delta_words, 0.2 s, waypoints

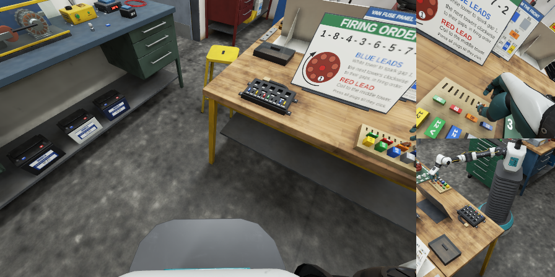R 729 454 349, -12 99 6, 58 2 81, 15, tips 15 26 125, 15 68 125, 6 44 74, -10 40 66, -21 39 60. Base. Camera 531, 0 81 59, 100 0 0

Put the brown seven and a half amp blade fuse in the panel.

R left 1 away 1 tipnear 1 tipright 1 close 1t500500500i500500500m500500500r500500500l500500500 B500500500
